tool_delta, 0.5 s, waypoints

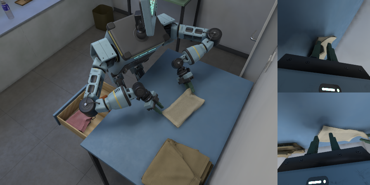R 108 1114 771, 63 76 -17, 26 -1 96, 33. L 327 1131 931, 46 61 -65, 50 -78 -38, 20. Base. Camera 1962, -2 77 63, 100 3 0

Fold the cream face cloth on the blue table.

R494502478508514510510 L537498484514500497500 B500500500
